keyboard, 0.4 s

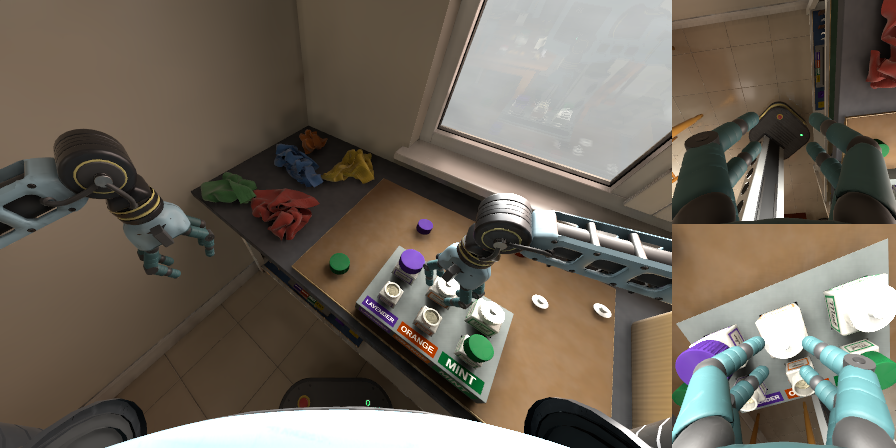R 242 473 205, 0 100 0, 52 0 -85, 38, tips 19 -27 131, 19 27 131, -19 26 131, -19 -25 132. L -297 391 235, 0 100 0, 73 -1 68, 51, tips 19 34 131, 19 -34 131, -19 -34 131, -19 34 131. Base. Head 0 51. Camera 584, 0 78 63, 100 0 0

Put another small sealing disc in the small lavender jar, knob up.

R> d13 r20 s1 e1 x2 thumb 0 1 0 index 0 -1 -1 middle 0 -1 0 ring 0 1 0
